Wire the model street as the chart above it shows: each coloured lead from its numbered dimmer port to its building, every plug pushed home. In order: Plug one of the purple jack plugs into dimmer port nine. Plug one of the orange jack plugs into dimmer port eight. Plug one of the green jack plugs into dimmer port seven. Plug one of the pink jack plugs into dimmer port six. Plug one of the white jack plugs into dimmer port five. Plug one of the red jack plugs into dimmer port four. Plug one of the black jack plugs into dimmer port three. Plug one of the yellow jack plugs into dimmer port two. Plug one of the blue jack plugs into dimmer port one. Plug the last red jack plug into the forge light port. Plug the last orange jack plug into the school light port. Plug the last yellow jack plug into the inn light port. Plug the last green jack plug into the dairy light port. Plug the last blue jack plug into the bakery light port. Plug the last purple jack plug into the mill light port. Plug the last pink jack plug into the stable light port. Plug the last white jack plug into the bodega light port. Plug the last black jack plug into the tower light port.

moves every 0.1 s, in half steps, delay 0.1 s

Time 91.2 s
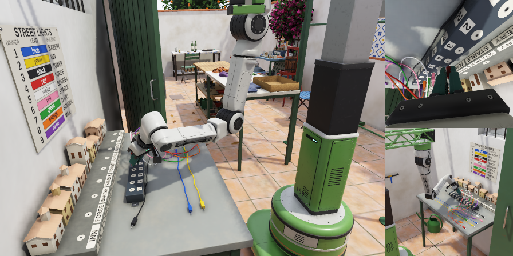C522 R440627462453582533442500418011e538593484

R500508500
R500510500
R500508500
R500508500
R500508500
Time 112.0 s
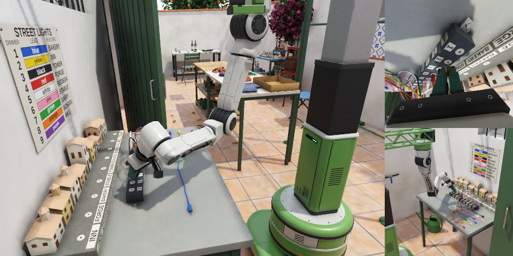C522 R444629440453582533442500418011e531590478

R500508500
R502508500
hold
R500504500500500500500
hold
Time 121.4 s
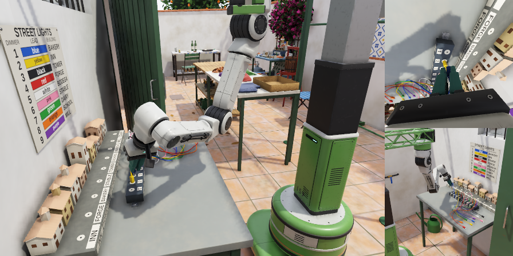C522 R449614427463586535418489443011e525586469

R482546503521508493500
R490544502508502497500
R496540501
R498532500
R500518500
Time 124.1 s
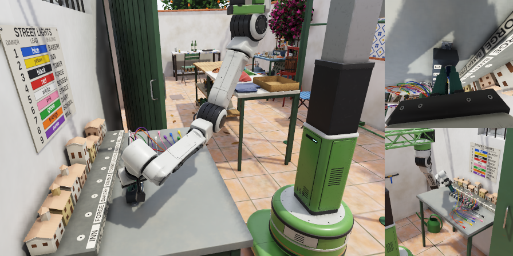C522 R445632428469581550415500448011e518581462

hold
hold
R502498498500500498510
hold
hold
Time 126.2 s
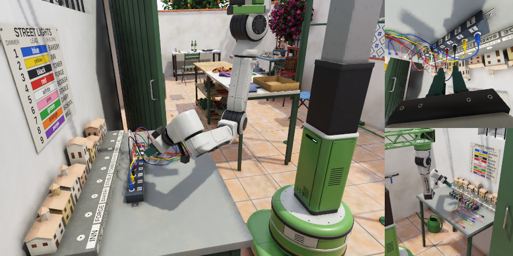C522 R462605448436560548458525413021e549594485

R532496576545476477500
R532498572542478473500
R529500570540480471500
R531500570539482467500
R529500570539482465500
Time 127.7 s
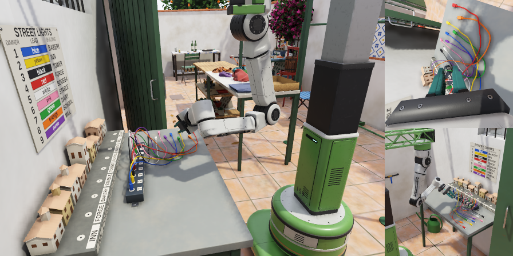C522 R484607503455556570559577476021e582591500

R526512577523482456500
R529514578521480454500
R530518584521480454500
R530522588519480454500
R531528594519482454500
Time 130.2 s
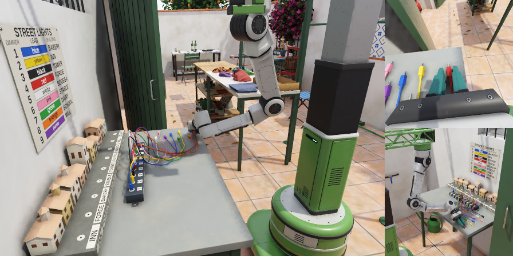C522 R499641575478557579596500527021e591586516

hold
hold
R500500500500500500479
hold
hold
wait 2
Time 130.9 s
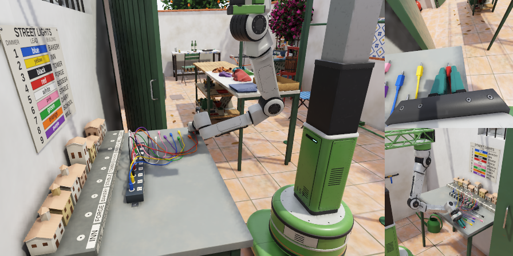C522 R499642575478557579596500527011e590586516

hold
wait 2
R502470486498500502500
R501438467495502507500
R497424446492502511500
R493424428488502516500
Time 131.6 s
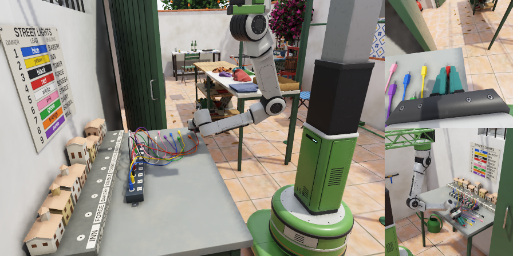C522 R499636572477558578596503527011e593585516

R486430415487504518500
R483438407485506519500
R480448402483504519500
R480454398481504519500
R477460396481504519500
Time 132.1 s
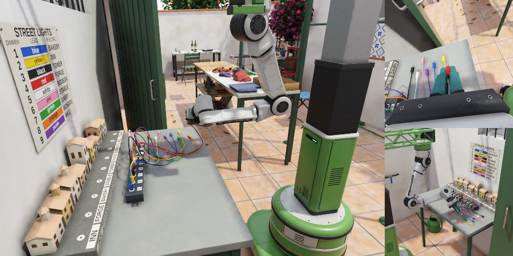C522 R495617546468564570595524522011e596584511

R473462393481506519500
R472466391479506522500
R470470391477506522500
R470472391475504520500
R468474390475506518500
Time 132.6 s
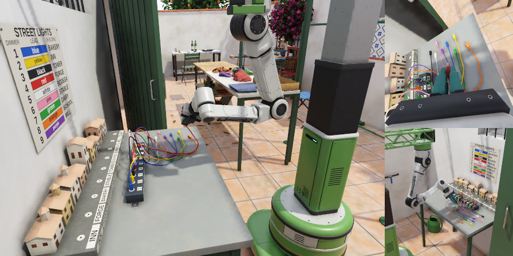C522 R488608518459570559589544510011e588589505

R468476390473506519500
R466478390473506519500
R466480390470506517500
R464480390470508515500
R462482391470508515500
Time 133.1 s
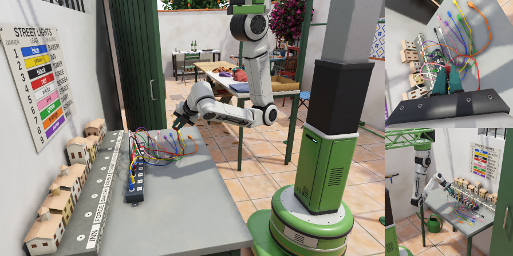C522 R480602488450575543580559492011e573593498

R460482389468508515500
R460484389468510513500
R458486391465510512500
R455486394465512512500
R453486394465512510500
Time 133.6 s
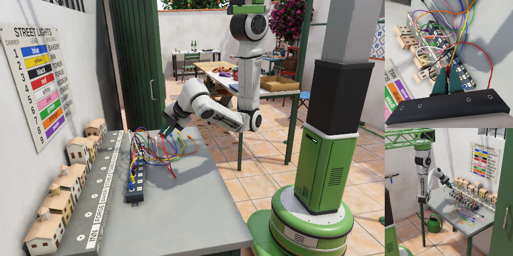C522 R469598459443578526571562466011e554595489

R449488395465514508500
R447488397463516508500
R441490400462518506500
R438492403462520506500
R433496408462522504500
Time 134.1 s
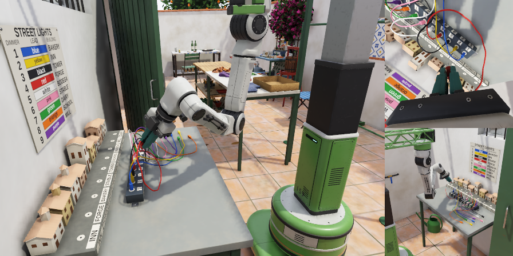C522 R455595431440580509559551437011e534591478

R427502412464524502500
R422510417464526502500
R419520426464528500500
R417538438464532500500
R419554448465536497500
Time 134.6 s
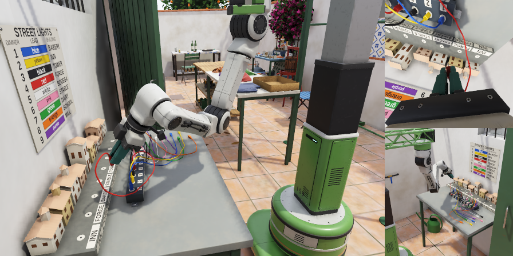C522 R434598409440580498539527412011e519583467

R431574462467538497500
R446584476469540497500
R463584486477532498500
R475574494486524498500
R486560498490514500500
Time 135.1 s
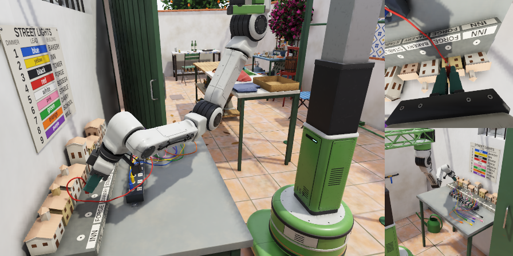C522 R420615401442581498510504401011e513578461

R492550501494506499500
R496542501
R496532501
R498518500
hold
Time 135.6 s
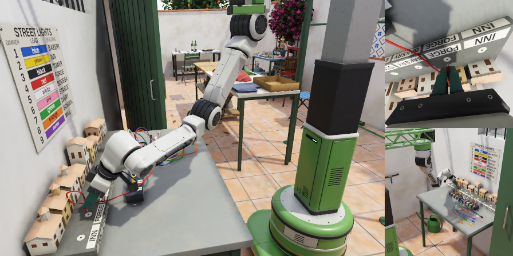C522 R418629400442581498503500400011e512576459

hold
hold
R500504502
R500508502
R500508502
R500508500
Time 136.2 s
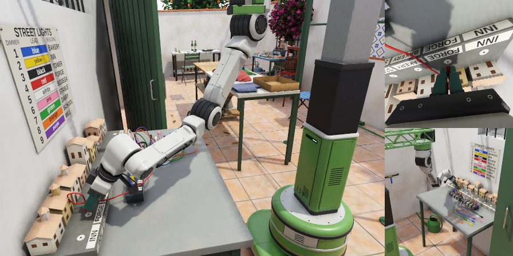C522 R418630401442581498503500400011e513577459

R500508500
R500508500
hold
hold
R500504500
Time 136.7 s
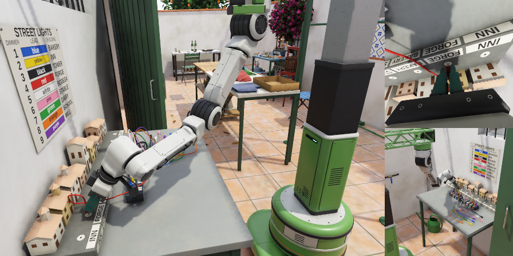C522 R418631401442581498503500400011e513576459

hold
R500506500
R500512502
R500520502
R502522502
R502524500
R502524502
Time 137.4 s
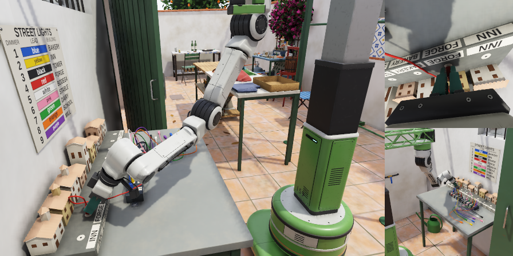C522 R418633401441581498503500400011e513576459

hold
R500508502
R500502502
R500500500
R500500500
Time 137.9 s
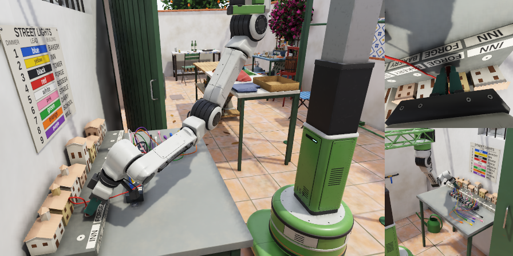C522 R418634401442581498503500400011e513576459

hold
hold
R500500500500500500510
hold
hold
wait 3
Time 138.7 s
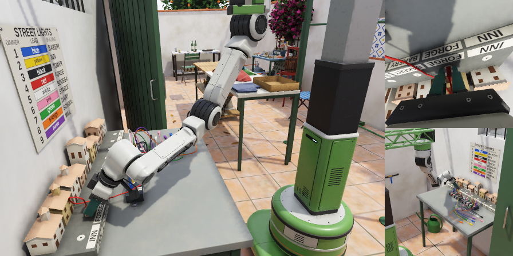C522 R418634401442581498503500400021e512576458

R506482501
R516452501
R528424510504496499500
R538408520510488496500
R544410537515476494500
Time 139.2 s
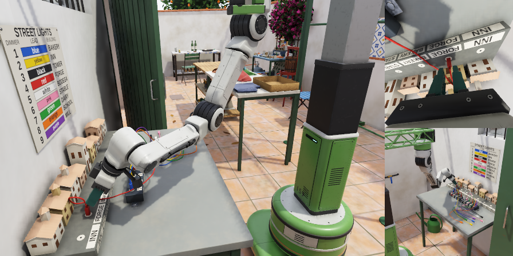C522 R422622402442582498506501400021e515579461

R552420557523466492500
R556438574529460491500
R558452586531460491500
R558464594533462491500
R557474600535462490500
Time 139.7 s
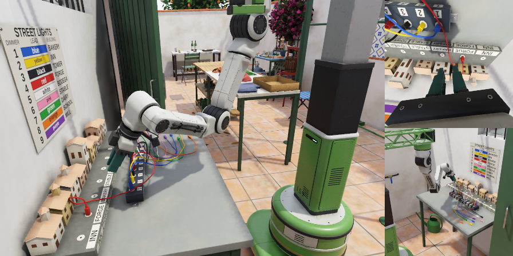C522 R437604422449586499541524412021e524587473

R557480602535462490500
R557484604535464490500
R555488605535466490500
R556492607535468492500
R556494609537470492500
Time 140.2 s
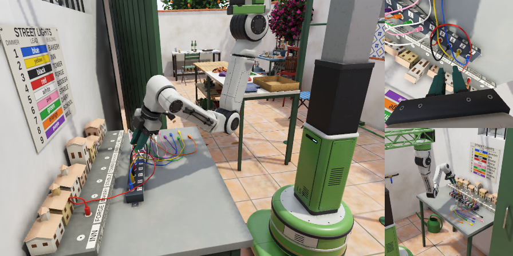C522 R452599449454588510568542440021e537593483

R556498609537472490500
R556500607537472490500
R554502607537472490500
R554504609539474490500
R554506609539476490500
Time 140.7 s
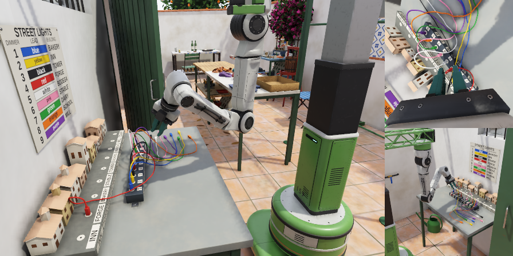C522 R465599475456586526582550472021e551595489

R556508609539478490500
R556512607537478488500
R554516607536480486500
R551518605536482486500
R551524603536482486500
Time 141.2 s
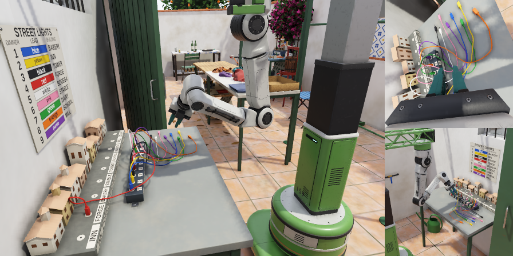C522 R480603506459578546590542509021e577593498

R551528603536482486500
R551534601536484484500
R548542598536486482500
R545552592534488482500
R542564584533488480500
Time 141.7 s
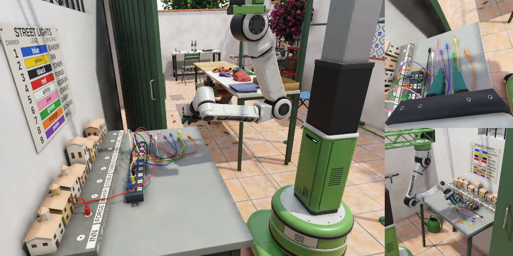C522 R492612530461568562592524531021e594586505

R536570571529488481500
R527574552523490482500
R518572534518494487500
R507564517511498492500
R503544508505500495500
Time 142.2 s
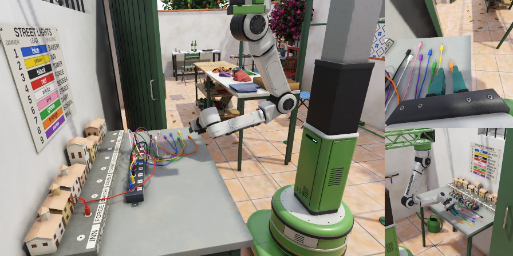C522 R499630545465558574591502542021e601582511

R500520502
hold
hold
hold
R492502515
R487508532
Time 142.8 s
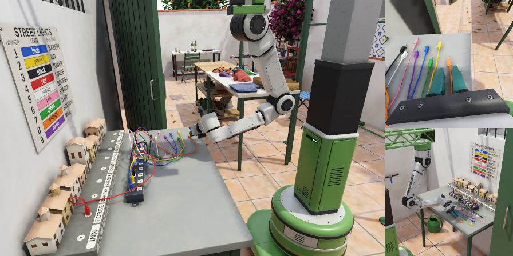C522 R499634546466558574591500542021e600582511

R484514537
R485516535
R486518529
R491520522
R494520511
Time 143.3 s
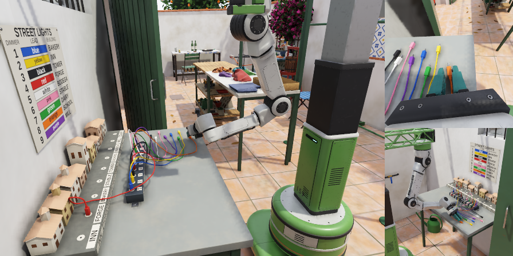C522 R495639555466558574591500542021e595585512

R495518509
hold
hold
R502500500
hold
R500500500
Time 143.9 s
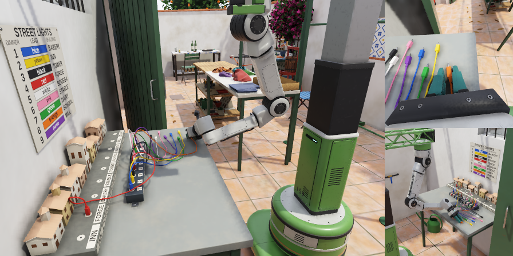C522 R495642556466558574591500542021e594585511

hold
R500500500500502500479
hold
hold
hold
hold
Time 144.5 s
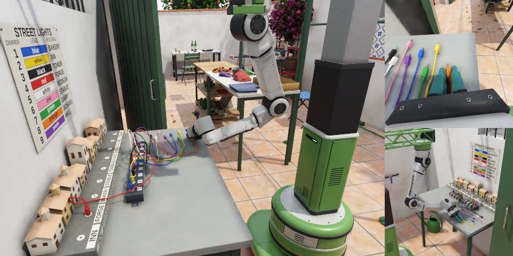C522 R495642556467558575591500541011e594585511

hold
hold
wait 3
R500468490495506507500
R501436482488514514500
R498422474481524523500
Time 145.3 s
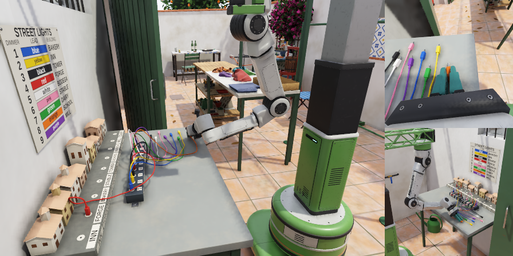C522 R495635554467559574593506537011e595585510

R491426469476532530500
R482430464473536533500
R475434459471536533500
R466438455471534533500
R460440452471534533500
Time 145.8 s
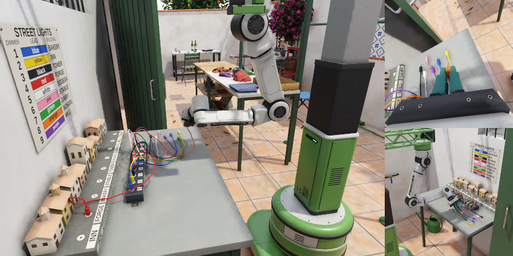C522 R490617544470568567592539502011e589589502

R453446447469532531500
R446450444467530532500
R440454441467530532500
R433458438465530532500
R427462437465528532500
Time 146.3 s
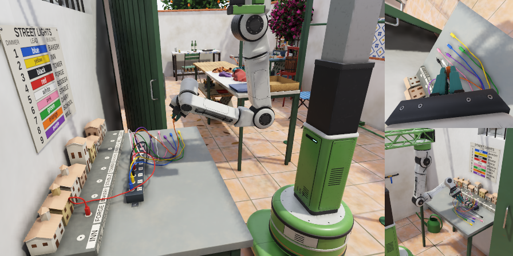C522 R475604529466577554572558462011e570594496

R421466436463526532500
R414470433460524531500
R408472434460524529500
R403476437462522526500
R399480439461520524500
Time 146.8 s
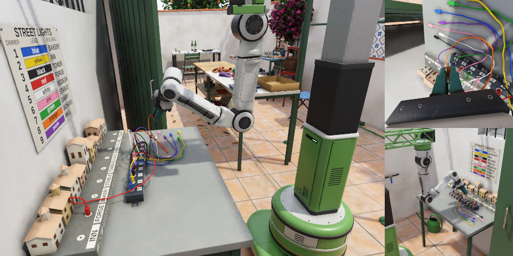C522 R451596511455582535543554428011e547595492

R396486446461518520500
R395492450462516516500
R393502454464516514500
R394516458465514512500
R400536467465512508500
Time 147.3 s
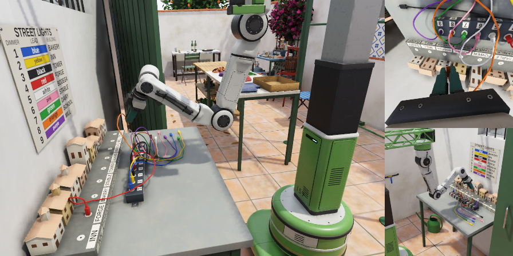C522 R423596498448584515523531408011e526590489

R409556474466512503500
R424574480467512499500
R441586485471510499500
R463584494477508498500
R477576498485506496500
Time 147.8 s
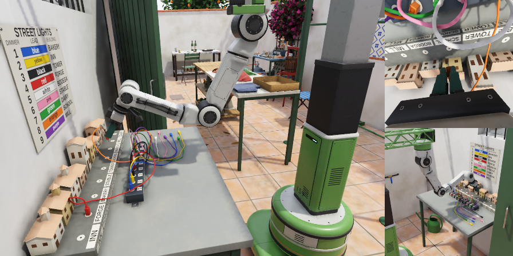C522 R404615492449586497513504401011e515586489

R488564500491504497500
R492552499
R496540501
R498532500
R500518500
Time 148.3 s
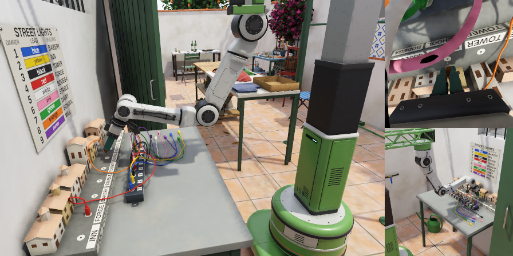C522 R402627492450587494511500401011e515585489

hold
R502500500
hold
hold
hold
R500504500
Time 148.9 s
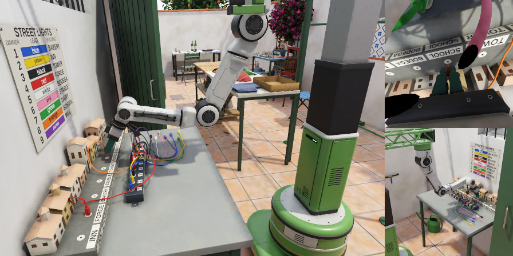C522 R402629492450586495512500401011e515586489

R500508500
R500508500
R500508500
R500508502
R500510502
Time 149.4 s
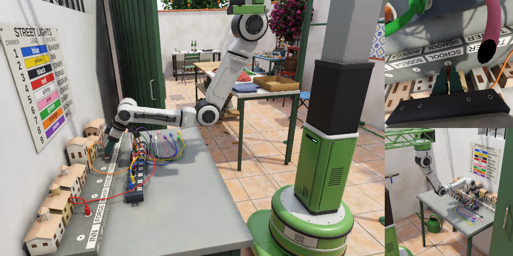C522 R402630492450586494512500401011e515586489

R500512500
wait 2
R500506500
R500498500
R500494502
R500490502
R500492500
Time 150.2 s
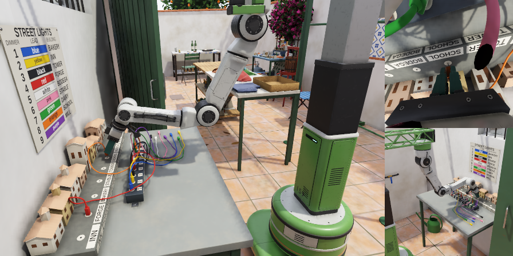C522 R402630492450586495512500401011e515586489

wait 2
R500498500
hold
R502502500
R502506500
R502508500
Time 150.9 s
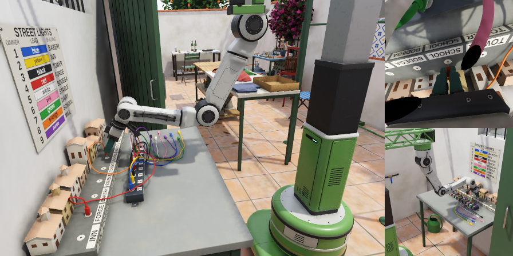C522 R402629492450586495512500401011e515586489

R502508502
R502508502
R500510500
hold
hold
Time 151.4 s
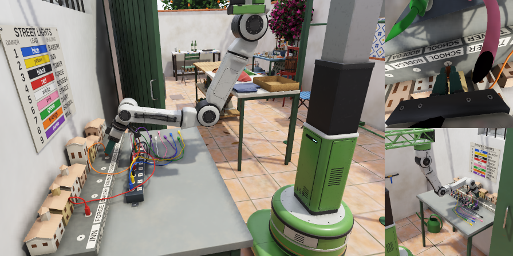C522 R402630492450586494512500401011e515586489

R500504500
R500498500
R500494502
R500488502
hold
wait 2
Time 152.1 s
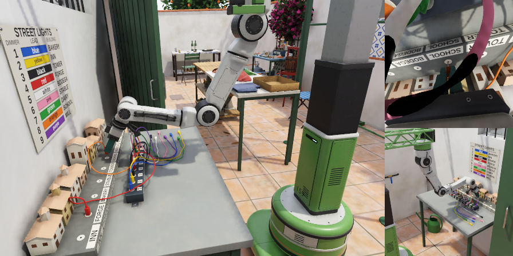C522 R402629492450586495512500401011e515586489

R498500498
R498502498
R498504498
R500504498
R500506500
R500508500
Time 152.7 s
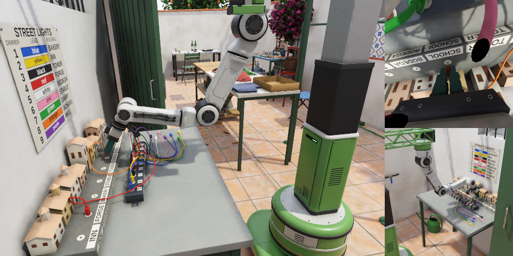C522 R402630492450586495512500401011e515585489

R500508500
R500510500
R502510500
hold
hold
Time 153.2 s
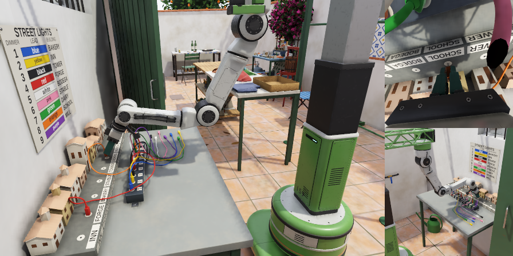C522 R401631492449586495511501401011e515586489

R504512499
R506520499
R506526499
R506526499
R506528499
hold
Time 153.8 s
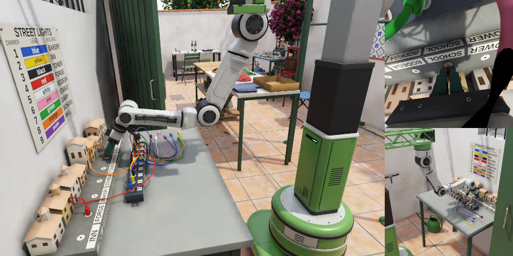C522 R401632492448585495511501401011e516586490

R504520499
R504514499
R504512499
hold
hold
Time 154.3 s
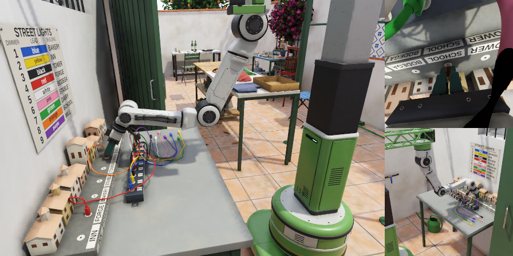C522 R401632492448585495511501401011e516586489

R504510499498500498500
R506506499498500502500
R508506501499500506500
R508506501499500506500
R508506501499498504500
R508506501498498502500
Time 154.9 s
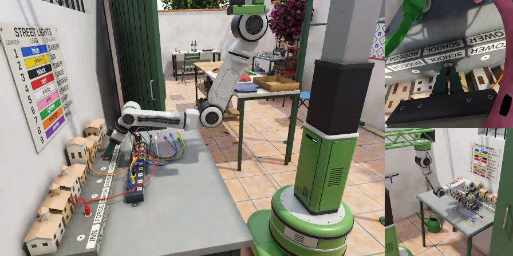C522 R402632492443582494511500401011e520588490

R506506501500500500500
hold
hold
R504500499
R504498499
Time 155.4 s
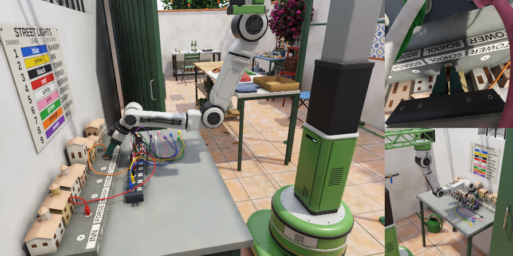C522 R402632492441581493512500401011e520588490

R504500501
R506504501
R506510501
R506514501
R506520501
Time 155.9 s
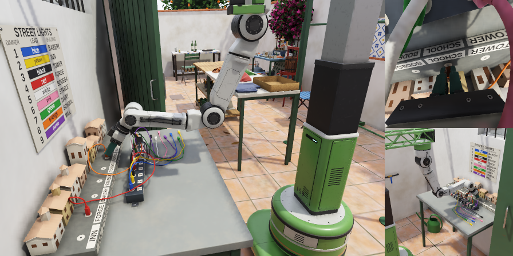C522 R402632492441581493512500401011e520588490

R506524501
hold
hold
R506506501
R504500501
